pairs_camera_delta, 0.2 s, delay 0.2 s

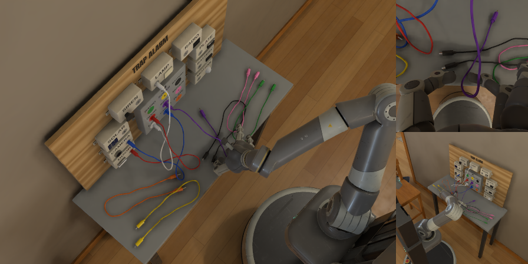R 97 86 1546, -40 -2 92, 63 -73 26, 24, tips 0 -24 158, 30 120 160, 0 23 160, -30 118 162. Base. Camera 1490, 3 -38 -92

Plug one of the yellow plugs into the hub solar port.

position x=+7 y=-10 z=+0 grip=+7 thumb thumb_x=+0 thumb_y=-3 thumb_z=+0 index index_x=+0 index_y=+4 index_z=-3 middle middle_x=+0 middle_y=+3 middle_z=+0 ring ring_x=+0 ring_y=+6 ring_z=-5 | base forward=+0 left=+0 turn_left=+0.0
